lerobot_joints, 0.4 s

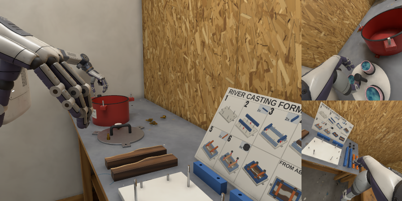R joints -37 71 81 123 89 -98 14, 344 -480 348, 0 0 -100, 100 0 0, 96, tips 15 -12 123, 21 106 124, 4 106 125, -13 107 122, -28 104 102. L joints 82 96 -104 42 146 -67 -82, 307 797 129, 0 -1 -100, -97 22 0, 50, tips 15 -14 124, 24 -79 126, 7 -80 125, -10 -40 66, -21 -39 59. Torso joints 696. Camera 457 -822 450, 11 96 -24, 99 -12 -2
{"right_j1.pos": -37.0, "right_j2.pos": 70.7, "right_j3.pos": 80.9, "right_j4.pos": 122.9, "right_j5.pos": 88.9, "right_j6.pos": -97.9, "right_j7.pos": 13.9, "right_grip.pos": 100, "right_thumb_x.pos": 14.9, "right_thumb_y.pos": -12.0, "right_thumb_z.pos": 123.1, "right_index_x.pos": 21.1, "right_index_y.pos": 105.7, "right_index_z.pos": 124.2, "right_middle_x.pos": 3.9, "right_middle_y.pos": 106.3, "right_middle_z.pos": 125.3, "right_ring_x.pos": -12.5, "right_ring_y.pos": 106.7, "right_ring_z.pos": 121.6, "right_little_x.pos": -28.1, "right_little_y.pos": 104.4, "right_little_z.pos": 102.2, "left_j1.pos": 81.7, "left_j2.pos": 96.3, "left_j3.pos": -103.8, "left_j4.pos": 41.9, "left_j5.pos": 145.6, "left_j6.pos": -67.0, "left_j7.pos": -81.9, "left_grip.pos": 53, "left_thumb_x.pos": 15.1, "left_thumb_y.pos": -14.0, "left_thumb_z.pos": 124.5, "left_index_x.pos": 23.9, "left_index_y.pos": -79.1, "left_index_z.pos": 125.7, "left_middle_x.pos": 6.5, "left_middle_y.pos": -79.7, "left_middle_z.pos": 125.3, "left_ring_x.pos": -9.9, "left_ring_y.pos": -40.1, "left_ring_z.pos": 66.4, "left_little_x.pos": -20.8, "left_little_y.pos": -38.7, "left_little_z.pos": 59.4, "t1.pos": 696.1}

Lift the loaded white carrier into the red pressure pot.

{"right_j1.pos": -37.0, "right_j2.pos": 70.6, "right_j3.pos": 80.9, "right_j4.pos": 122.9, "right_j5.pos": 88.9, "right_j6.pos": -97.9, "right_j7.pos": 13.9, "right_grip.pos": 100, "right_thumb_x.pos": 14.9, "right_thumb_y.pos": -12.0, "right_thumb_z.pos": 123.1, "right_index_x.pos": 21.1, "right_index_y.pos": 105.6, "right_index_z.pos": 124.3, "right_middle_x.pos": 3.9, "right_middle_y.pos": 106.3, "right_middle_z.pos": 125.3, "right_ring_x.pos": -12.6, "right_ring_y.pos": 106.7, "right_ring_z.pos": 121.6, "right_little_x.pos": -28.2, "right_little_y.pos": 104.3, "right_little_z.pos": 102.2, "left_j1.pos": 79.9, "left_j2.pos": 94.4, "left_j3.pos": -109.7, "left_j4.pos": 40.5, "left_j5.pos": 153.1, "left_j6.pos": -64.2, "left_j7.pos": -86.1, "left_grip.pos": 37, "left_thumb_x.pos": 15.1, "left_thumb_y.pos": -24.0, "left_thumb_z.pos": 124.5, "left_index_x.pos": 23.9, "left_index_y.pos": -74.1, "left_index_z.pos": 125.7, "left_middle_x.pos": 6.5, "left_middle_y.pos": -69.7, "left_middle_z.pos": 125.2, "left_ring_x.pos": -9.9, "left_ring_y.pos": -40.2, "left_ring_z.pos": 66.6, "left_little_x.pos": -20.4, "left_little_y.pos": -38.7, "left_little_z.pos": 59.4, "t1.pos": 696.1}
